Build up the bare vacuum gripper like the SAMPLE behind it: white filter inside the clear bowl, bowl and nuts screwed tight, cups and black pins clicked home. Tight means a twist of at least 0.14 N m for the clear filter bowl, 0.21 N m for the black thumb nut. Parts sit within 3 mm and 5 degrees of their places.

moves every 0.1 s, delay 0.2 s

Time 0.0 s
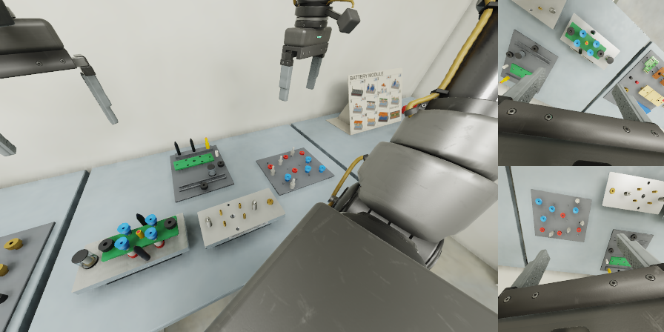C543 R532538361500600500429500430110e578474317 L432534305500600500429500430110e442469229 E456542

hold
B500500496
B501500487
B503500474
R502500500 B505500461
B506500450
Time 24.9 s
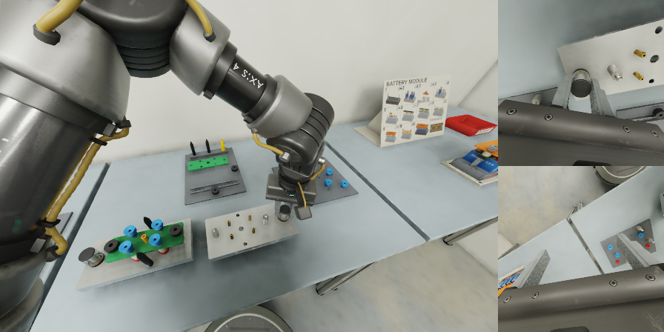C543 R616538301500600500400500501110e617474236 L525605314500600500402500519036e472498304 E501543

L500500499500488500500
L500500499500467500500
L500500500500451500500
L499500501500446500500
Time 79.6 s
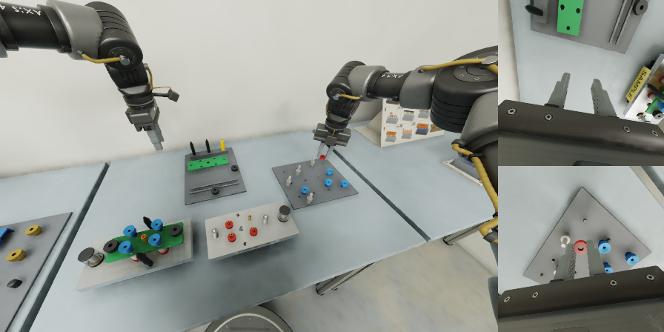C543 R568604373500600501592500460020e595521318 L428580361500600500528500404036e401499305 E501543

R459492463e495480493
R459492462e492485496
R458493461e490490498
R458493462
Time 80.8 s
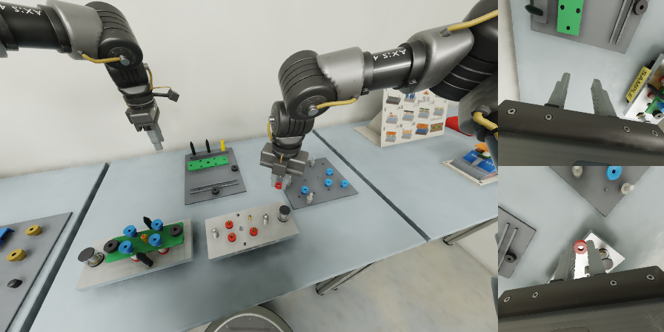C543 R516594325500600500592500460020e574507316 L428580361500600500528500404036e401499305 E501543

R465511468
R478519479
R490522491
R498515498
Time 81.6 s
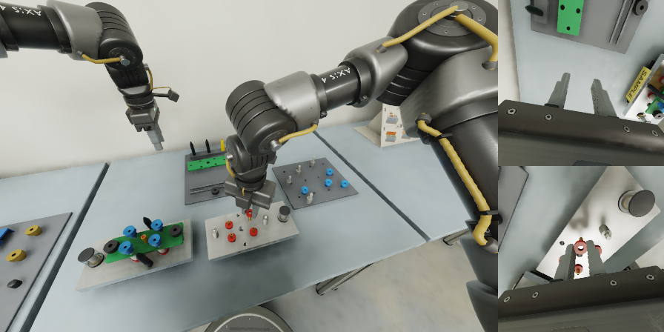C543 R501602312500600500592500460020e559511318 L428580361500600500528500404036e401499305 E501543

R500507500
R500510499
R500511499
R500514500
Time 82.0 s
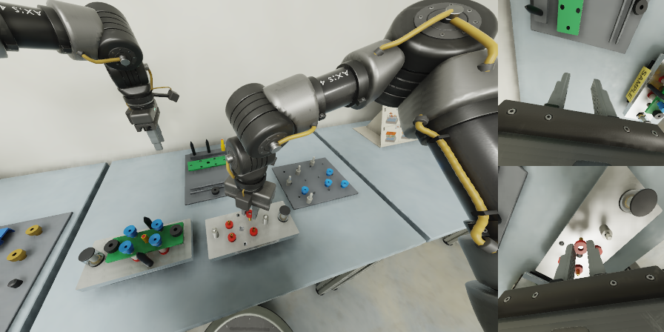C543 R501604312500600500592500460020e558513319 L428580361500600500528500404036e401499305 E501543

R500515500
R501511500
hold
hold
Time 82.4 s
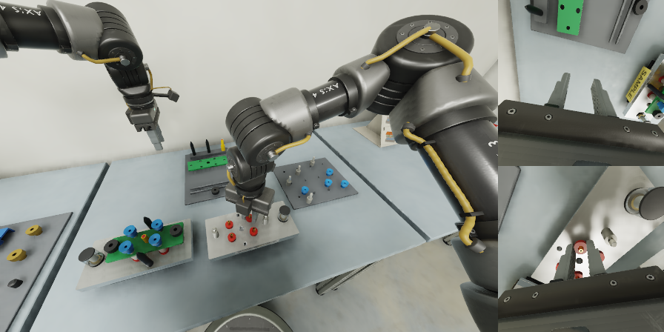C543 R501609311500600500592500460020e557517321 L428580361500600500528500404036e401499305 E501543

hold
R500500500500500500510
R500500500500500500509
hold
hold
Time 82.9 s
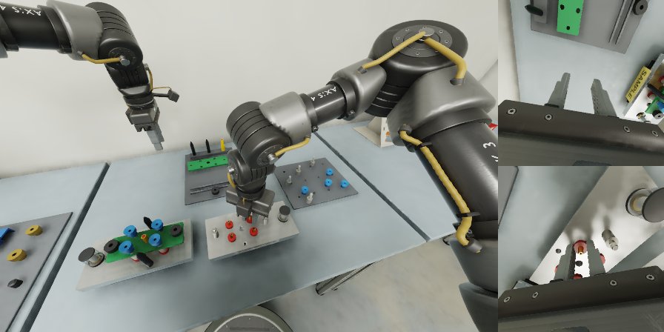C543 R501610312500600500592500460023e557517321 L428580361500600500528500404036e401499305 E501543

R500497499
R500492499
R501485503
R504478508e508482492
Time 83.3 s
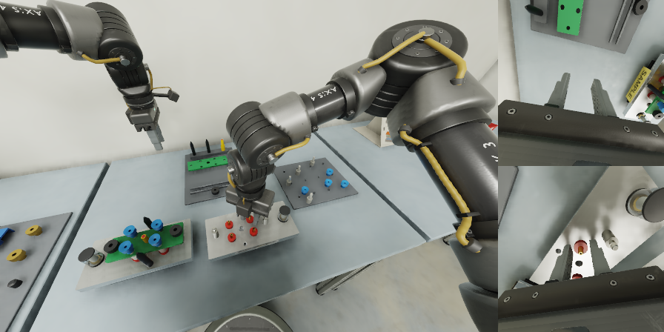C543 R501609311500600500592500460029e558516320 L428580361500600500528500404036e401499305 E501543

R510479520
R518487535
R524495547
R526499552
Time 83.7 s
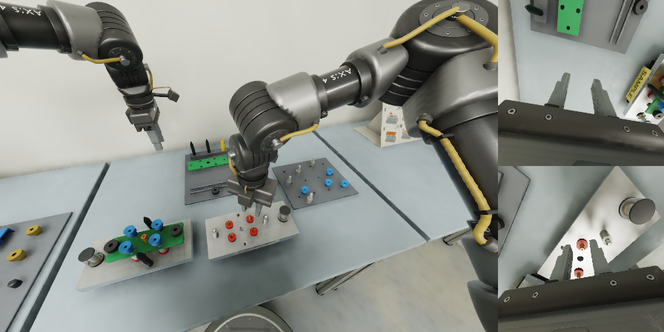C543 R505601320500600500592500460029e564511319 L428580361500600500528500404036e401499305 E501543

R527500551500500500506
R528500549
R531500546e513501500
R536500544
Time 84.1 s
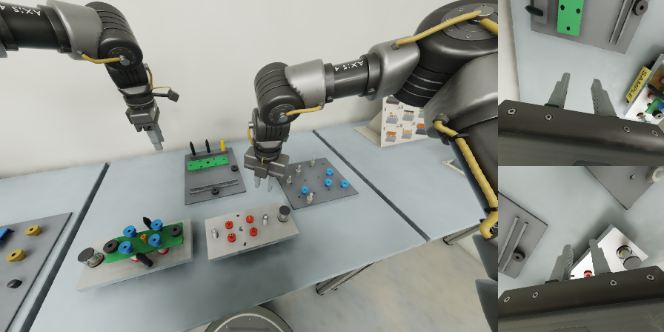C543 R515600338500600499592500461035e571513319 L428580361500600500528500404036e401499305 E501543

R541499540
R545500535
R547501531
R548503529
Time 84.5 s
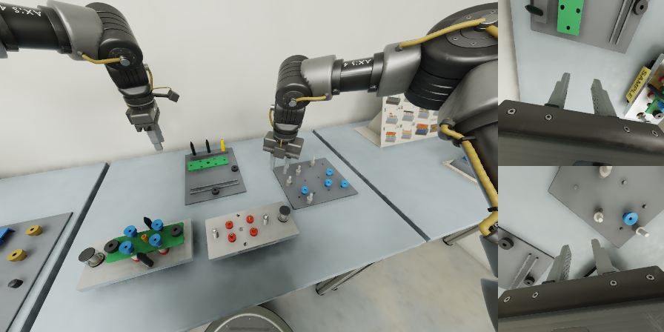C543 R533600358500600499592500461035e578514319 L428580361500600500528500404036e401499305 E501543

R538508522
R524517513
R510517506
R503510502
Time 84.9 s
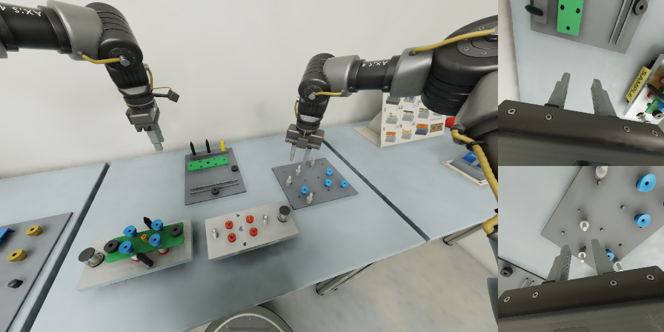C543 R549604368499600499592500461035e585517319 L428580361500600500528500404036e401499305 E501543

hold
hold
hold
hold
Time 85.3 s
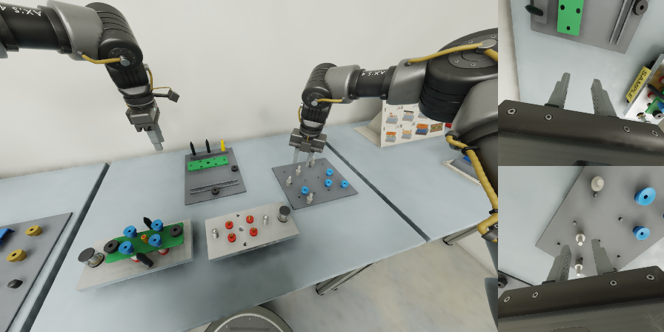C543 R550607368500600500592500461035e585519320 L428580361500600500528500404036e401499305 E501543

R499508501
R499517501
R500524501
R500525501e499512504
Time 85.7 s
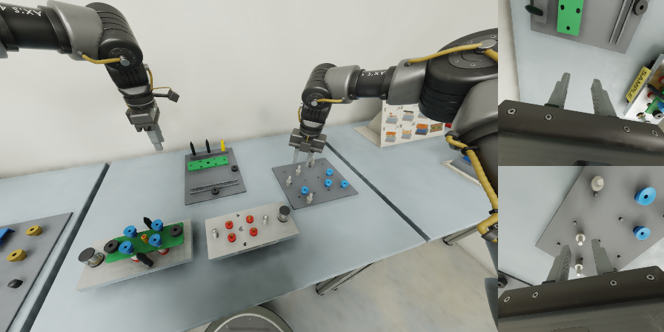C543 R549609369500600500592500461035e585521321 L428580361500600500528500404036e401499305 E501543

R500521500
R500515499
R500508500
hold
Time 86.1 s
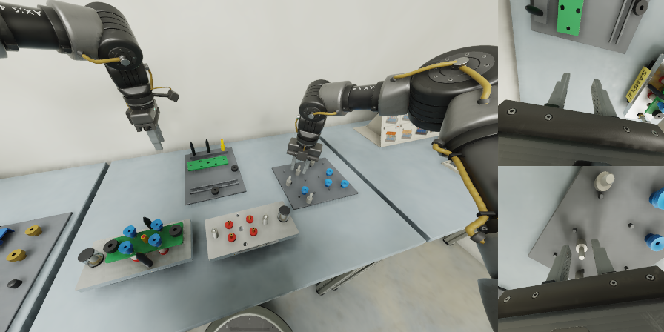C543 R549618369500600500592500460035e585526322 L428580361500600500528500404036e401499305 E501543

hold
hold
R500499499500500500466
hold
hold
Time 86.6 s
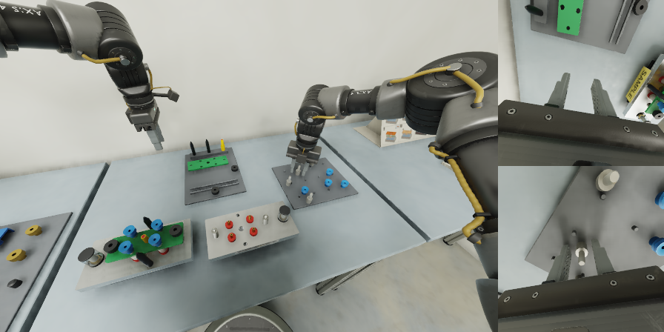C543 R549619369500600500592500460035e585526323 L428580361500600500528500404036e401499305 E501543

R500500500
hold
hold
R500497500
